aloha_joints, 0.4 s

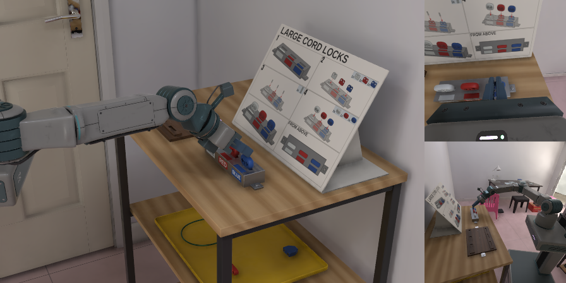R joints 70 84 87 102 83 -38 16, 696 -126 925, 70 28 -66, 38 -93 1, 4. Torso joints 503. Camera 521 -1349 1559, 7 89 -44, 100 -8 -1
[1.218, 1.466, 1.522, 1.780, 1.451, -0.669, 0.273, 0.04, 0.503]

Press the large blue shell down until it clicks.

[1.197, 1.407, 1.548, 1.839, 1.447, -0.724, 0.380, 0.06, 0.502]
